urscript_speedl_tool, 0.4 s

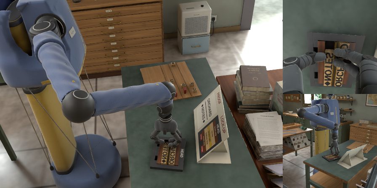R 38 1257 1088, 1 100 0, 99 -1 -17, 19, tips 0 -22 159, 15 19 160, -15 19 160. Camera 1289, -5 64 77, 100 7 0

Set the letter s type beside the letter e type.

speedl(in_tool([0.000, -0.001, 0.002, 0.00, 0.00, 0.00]), a=5)
rq_move(227)
set_thumb([0.000, -0.006, 0.004])
set_index([0.000, 0.003, 0.003])
set_middle([0.000, 0.007, 0.003])
